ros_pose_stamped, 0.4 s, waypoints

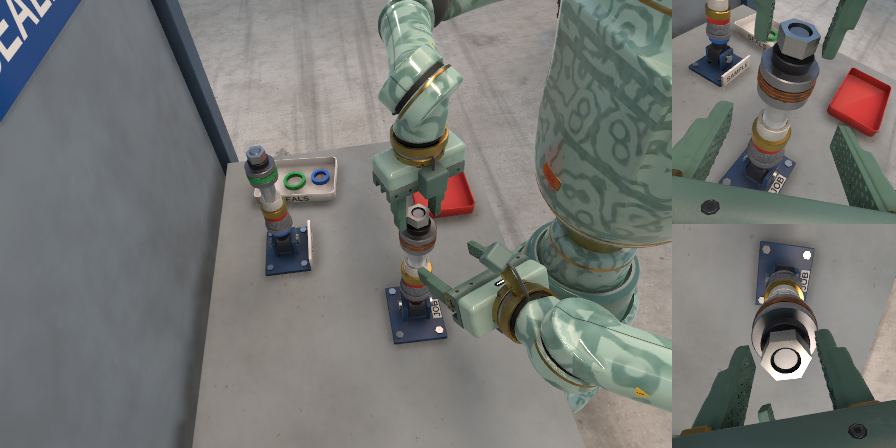R 439 123 1060, -1 1 -100, -96 -27 1, 46. L 411 198 1030, 30 -86 -43, -95 -33 0, 74. Base. Camera 564 537 1562, -1 -65 -76, -98 15 -12
right_pose: {position: {x: 0.4390, y: 0.1228, z: 1.0599}, orientation: {x: -0.798, y: 0.603, z: 0.005, w: 0.000}}
right_gripper: {position: 0.0461}
left_pose: {position: {x: 0.4109, y: 0.1981, z: 1.0300}, orientation: {x: 0.687, y: -0.490, z: 0.437, w: 0.310}}
left_gripper: {position: 0.0740}
base: {forward: 0.0000, left: 0.0000, turn_left: 0.000}

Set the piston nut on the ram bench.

right_pose: {position: {x: 0.4382, y: 0.1233, z: 1.0601}, orientation: {x: -0.576, y: 0.817, z: 0.007, w: -0.004}}
right_gripper: {position: 0.0061}
left_pose: {position: {x: 0.4106, y: 0.1981, z: 1.0301}, orientation: {x: 0.687, y: -0.490, z: 0.437, w: 0.310}}
base: {forward: -0.0001, left: -0.0002, turn_left: 0.000}
